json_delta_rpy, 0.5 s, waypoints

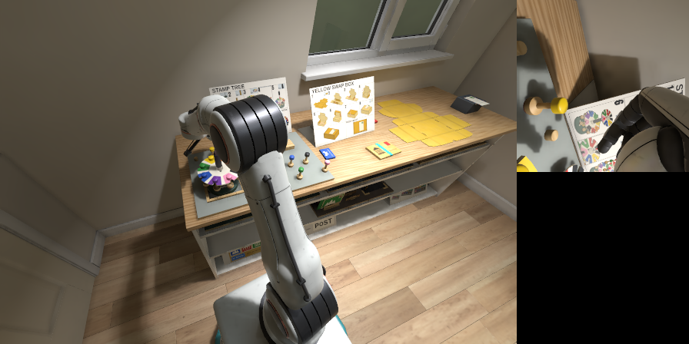R 760 -91 119, 4 -67 -74, 100 3 2, 22, tips 21 36 177, 21 97 179, 9 61 105, -14 57 94, -30 55 85. Camera 14 121 688, 62 -31 -72, -44 -90 0

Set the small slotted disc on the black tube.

{"arm": {"position": {"x": -24.2, "y": -102.7, "z": -1.8}, "rotation": {"roll": 17.4, "pitch": 1.6, "yaw": -10.4}, "thumb": {"thumb_x": 0.6, "thumb_y": -0.3, "thumb_z": 0.0}, "index": {"index_x": -0.2, "index_y": -0.6, "index_z": -0.1}, "middle": {"middle_x": -0.1, "middle_y": 0.2, "middle_z": 0.4}, "ring": {"ring_x": -0.2, "ring_y": 0.1, "ring_z": -0.1}, "little": {"little_x": 0.4, "little_y": 0.0, "little_z": 0.0}}}
